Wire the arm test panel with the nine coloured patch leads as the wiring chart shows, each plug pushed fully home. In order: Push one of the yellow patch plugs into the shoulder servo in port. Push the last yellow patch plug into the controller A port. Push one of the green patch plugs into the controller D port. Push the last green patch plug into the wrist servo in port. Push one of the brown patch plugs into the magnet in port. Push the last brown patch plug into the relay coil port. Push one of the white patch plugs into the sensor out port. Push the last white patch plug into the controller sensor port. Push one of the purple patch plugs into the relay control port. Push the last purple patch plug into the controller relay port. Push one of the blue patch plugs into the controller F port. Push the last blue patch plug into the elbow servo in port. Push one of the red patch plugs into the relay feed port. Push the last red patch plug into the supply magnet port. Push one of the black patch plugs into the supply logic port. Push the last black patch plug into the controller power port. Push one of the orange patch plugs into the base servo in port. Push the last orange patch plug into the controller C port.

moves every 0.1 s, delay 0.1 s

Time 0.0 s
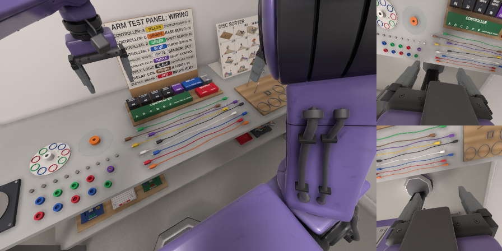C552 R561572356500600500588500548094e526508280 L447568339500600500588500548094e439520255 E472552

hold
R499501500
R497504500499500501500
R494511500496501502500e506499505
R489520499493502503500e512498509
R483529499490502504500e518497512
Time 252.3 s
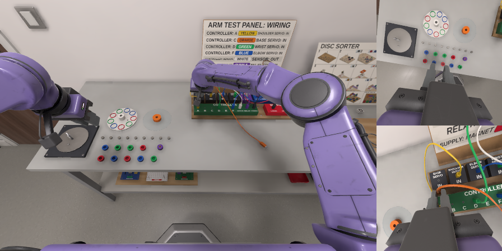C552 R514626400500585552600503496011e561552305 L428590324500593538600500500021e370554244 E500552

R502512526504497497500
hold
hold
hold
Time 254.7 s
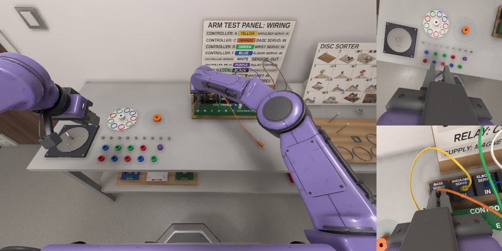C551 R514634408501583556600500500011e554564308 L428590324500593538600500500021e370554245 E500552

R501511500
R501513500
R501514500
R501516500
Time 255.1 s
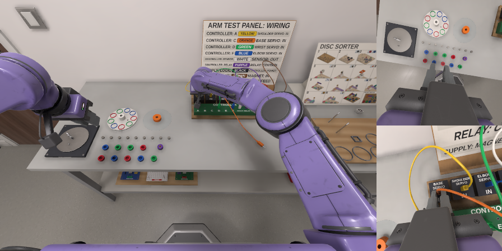C551 R514635409500582557600500500011e554565308 L428590324500593538600500500021e370554245 E500552

R500517500
R500516500
R500518500
R501520500
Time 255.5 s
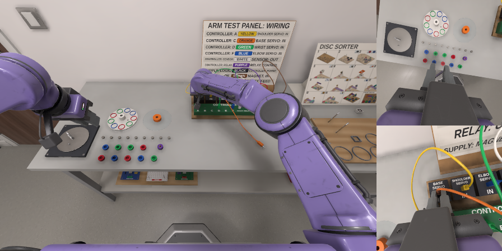C551 R514636409501582558600500499011e553566309 L428590324500593538600500500021e370554246 E500552

R500503502499500500500
R500503502498500500500
hold
hold
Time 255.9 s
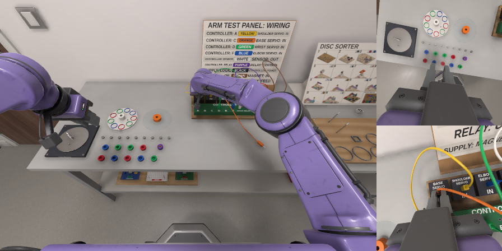C551 R514636408501582557600500499011e553565308 L428590324500593538600500500021e370554245 E500552

hold
hold
R501503500499500500510
R501502500
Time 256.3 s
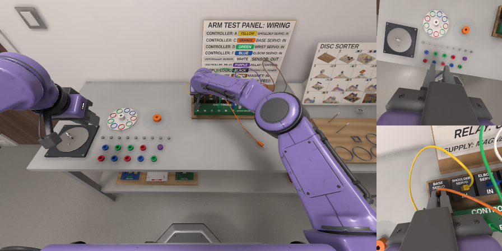C551 R514636408501582557600500499011e553565308 L428590324500593538600500500021e370554245 E500552

hold
R500498499
R500498499
R500497498
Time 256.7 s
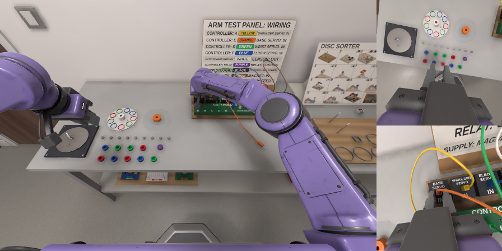C552 R514636408501583556600500499021e553565307 L428590324500593538600500500021e370554244 E500552

R500489492
R501478484499499500500
R503464471497499499500
R505456459494498498500e528446487
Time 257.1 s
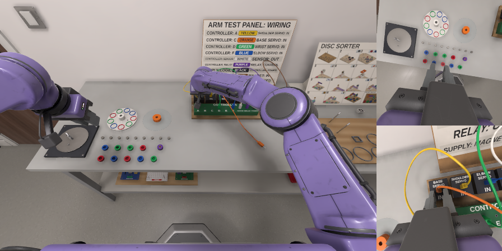C552 R514633405501583556600500500021e555562307 L428590324500593537600500500021e370554244 E500552

R510458447488497496500e533448484
R515465438482495495500
R519476435478493494500
R521485434475492493500
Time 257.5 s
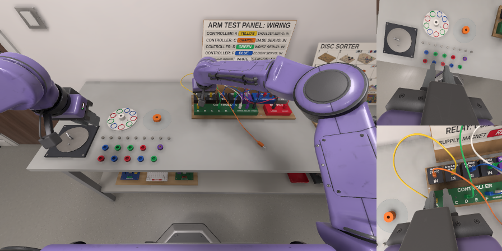C552 R517621391502588547600496503021e564546303 L428590324500593538600500500021e370554244 E500552

R522492436474492492500e527484488
R523496437474492492500
R523499439474492492500
R525501440474492492500
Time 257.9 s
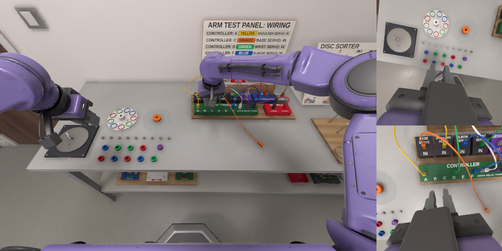C552 R524618372506597524599490513021e572539299 L428590324500593537600500500021e370554244 E500552

R525502442474491492500
R526502443473491492500e513498496
R528503445473492492500e512500497
R529503447473492492500e511501498
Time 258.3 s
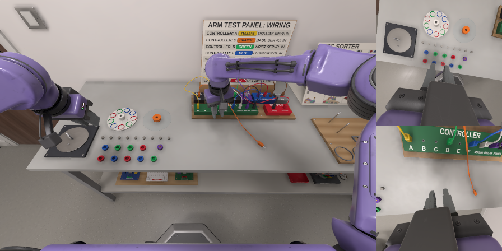C552 R532619355513599500596487524021e577537297 L428590324500593538600500500021e370554244 E500552

R532504450474492492500e510501498
R534504453474492492500e508502499
R537505459474492492500e506505501
R540505467474492492500e503508503
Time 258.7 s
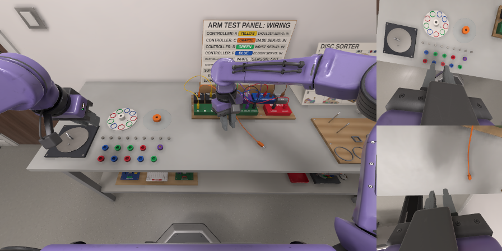C552 R541620340522594476593487535021e581537296 L428590324500593538600500500021e370554244 E500552

R543506477474491492500e499512507
R546506488474492492500e494516511
R548506500474492492500e488521515
R550508511474492491500e482529519
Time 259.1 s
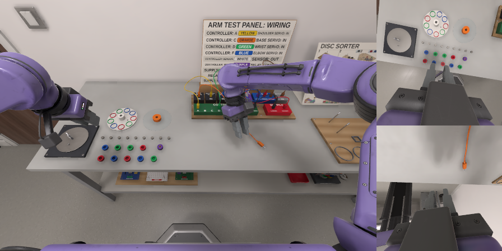C552 R554621333532583455588490546021e582539297 L428590324500593538600500500021e370554244 E500552

R550512521475492492500
R549517527476492492500
R543525528480493493500
R535531525484494494500
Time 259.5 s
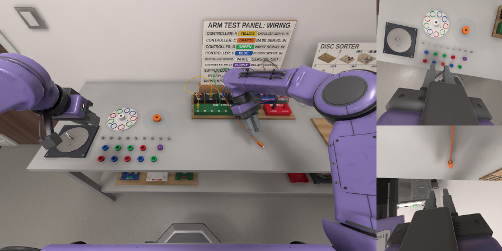C552 R569625339543566438584497554021e576549303 L428590324500593538600500500021e370554244 E500552

R524534518490495496500
R514532511494497498500
R507523506
hold
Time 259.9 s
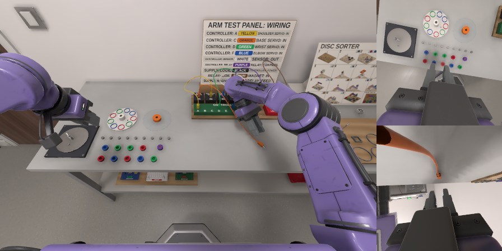C552 R576635344548556433582500558021e568566308 L428590324500593538600500500021e370554244 E500552

hold
hold
R500501500
hold
hold
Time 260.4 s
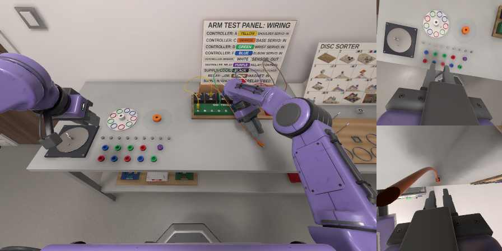C552 R576637345548556433581500558021e567570308 L428590324500593538600500500021e370554244 E500552

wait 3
R504504494500499500500e504494500
R508509489
R511514486
R511517486500499500500
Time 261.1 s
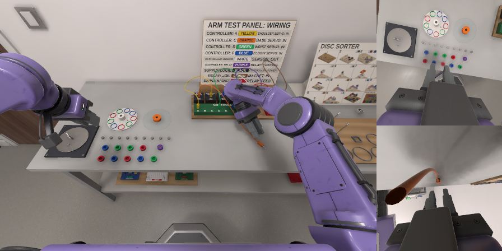C552 R577638344549556433581500559021e568568308 L428590324500593537600500500021e370554244 E500552

R508518490
R505518493
R502515497
R501512498
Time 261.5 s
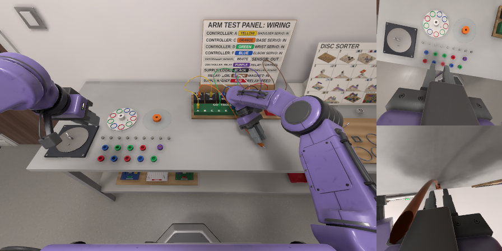C552 R580643340549556433580500560021e571568308 L428590324500593538600500500021e370554244 E500552

R501508500
hold
R500502500
R500501500500500500479
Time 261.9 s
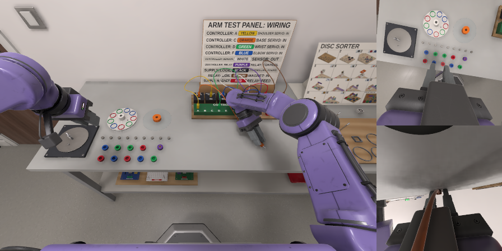C552 R580646340549556433580500559021e571570308 L428590324500593538600500500021e370554244 E500552

hold
hold
hold
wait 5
R499487499501500500500
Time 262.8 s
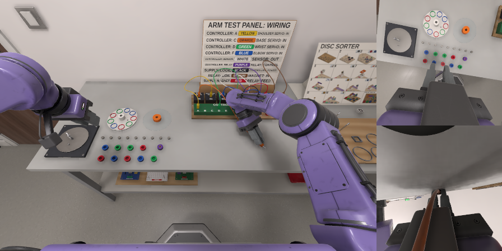C552 R580646340549556433580500559011e571570308 L428590324500593538600500500021e370554244 E500552

R497472498503501501500
R493452497506502502500e515451491
R489439495510504503500e520439485
R484431493514505505500
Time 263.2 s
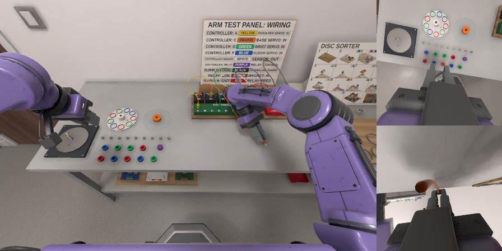C552 R579638339548559435581499559011e572564307 L428590324500593537600500500021e370554244 E500552

R480428492517506506500
R476428492520507507500
R473430492522508507500e521439461
R471433493523508508500e520446459
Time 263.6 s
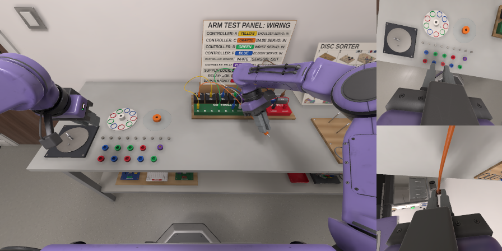C552 R574617338541572444584493554011e579543300 L428590324500593537600500500021e370554244 E500552

R470436495524509508500e519454459
R469441497524509509500e516460460
R468445500525509509500e514466462
R467451503525508509500e511472466
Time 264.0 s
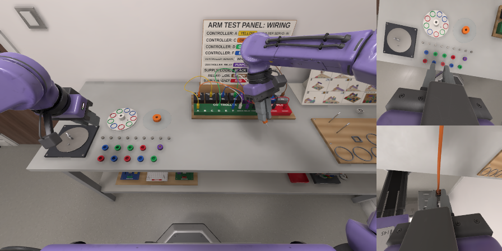C552 R565598336530587461589488544011e585528288 L428590324500593537600500500021e370554244 E500552

R467456506525508508500e509477470
R466462510525508508500e506482474
R465467513525508508500e504486479
R464474517525508509500
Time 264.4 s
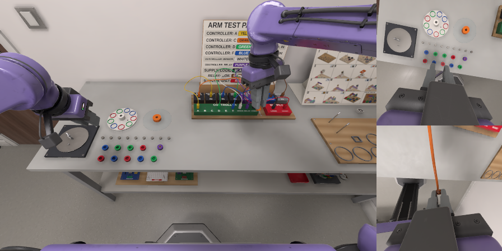C552 R555585338520597483594486533011e588520278 L428590324500593538600500500021e370554244 E500552

R464480521525508509500
R464488524525508509500
R464496528525508509500
R465506530525508509500
